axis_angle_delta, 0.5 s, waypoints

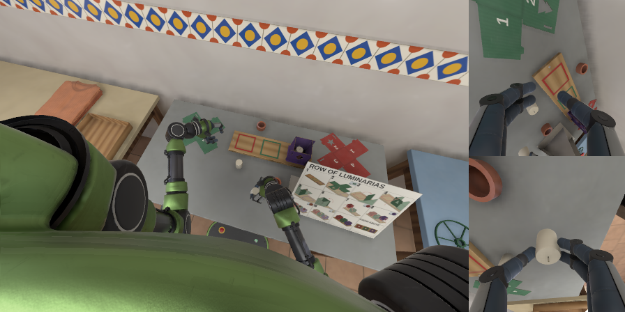R 330 -20 97, 1 34 -94, -100 3 0, 31, tips 0 -24 145, 12 24 147, -12 24 146. L 536 229 169, 38 -35 -86, 67 -54 52, 33, tips 0 25 145, 12 -25 146, -12 -25 147. Base. Camera 92 17 908, 43 12 -90, 27 -96 0

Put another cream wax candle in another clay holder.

right position: 3.4 -6.0 1.9; rotation: -0.05 0.10 -0.99 21.8; gripper: 1.6; thumb: 0.0 0.7 -0.2; index: 0.0 -0.6 -0.1; middle: 0.0 -0.5 -0.1
left position: 0.0 0.0 0.0; gripper: 3.2; thumb: 0.0 0.0 0.0; index: 0.0 0.0 0.0; middle: 0.0 0.0 0.0
base: 0.0 0.0 0.0
